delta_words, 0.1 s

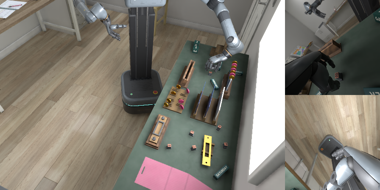R -127 790 1291, 89 39 21, -43 89 15, 96, tips 17 -13 122, 29 106 123, 6 107 125, -18 107 121. L 493 963 1113, -7 98 -17, 100 7 2, 25, tips 17 -17 123, 26 -75 125, 6 -44 75, -13 -40 66. Base. Camera 1009, 1 74 67, 100 -2 0

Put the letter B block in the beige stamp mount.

R right 0 L down 2 tipaway 0 close 1t500499500i500501500m500500500r500499500 B500500500
